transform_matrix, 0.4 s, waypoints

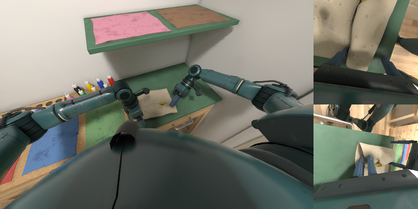R 424 -183 822, -33 62 -71, -34 62 71, 11. L 393 3 818, -1 -22 -98, -98 -17 4, 98. Base. Head -13 54. Camera 100 -16 1309, 57 -13 -81, -22 -97 0
right matrix: -0.881 -0.339 -0.329 0.424 -0.472 0.623 0.624 -0.183 -0.007 0.705 -0.709 0.822; gripper: 0.011
left matrix: 0.173 -0.985 -0.007 0.393 -0.962 -0.167 -0.217 0.003 0.213 0.044 -0.976 0.818; gripper: 0.098
base: 0.000 0.000 0.000
head: -0.226 0.945

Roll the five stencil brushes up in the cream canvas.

right matrix: -0.882 -0.338 -0.329 0.425 -0.472 0.622 0.624 -0.185 -0.006 0.706 -0.708 0.820; gripper: 0.003
left matrix: 0.175 -0.984 -0.016 0.393 -0.962 -0.167 -0.217 0.003 0.211 0.053 -0.976 0.816
